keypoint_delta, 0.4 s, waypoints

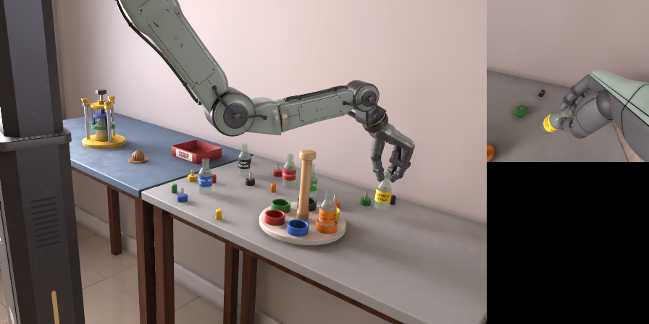R 413 435 1209, 1 100 1, 95 -1 30, 12, tips 20 39 148, 31 70 150, 8 70 150, -14 50 68. Base. Camera 561, 1 32 95, 100 -4 0

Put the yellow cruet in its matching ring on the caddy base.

R425470479514501508494500490t502522492i498489496m499488494r500500499 B500500500
